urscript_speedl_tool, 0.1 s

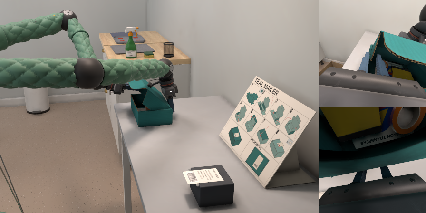R 54 654 1685, 17 99 3, -20 0 98, 35. L -120 588 1801, 94 26 24, 26 -3 -97, 20. Base. Camera 700, 0 36 93, 100 0 0

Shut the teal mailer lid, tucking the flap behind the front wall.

speedl(in_tool([0.002, 0.000, -0.004, 0.00, 0.00, 0.00]), a=5) # right
rq_move(173) # right
speedl(in_tool([0.017, -0.015, -0.158, 0.00, 0.00, 0.00]), a=5) # left
rq_move(208) # left
set_base([0.000, 0.000, 0.00])
